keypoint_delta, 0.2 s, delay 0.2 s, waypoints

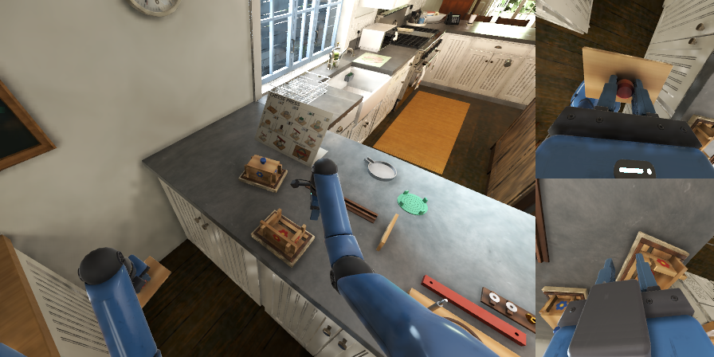R 180 704 521, 0 100 -1, -13 -1 -99, 40. L -377 685 249, -11 97 20, 51 -11 85, 29. Base. Head 0 45. Camera 829, 0 71 71, 100 0 0

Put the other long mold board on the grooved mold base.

R589500509482499505518500496 L500500501485502475515496524 B500500500
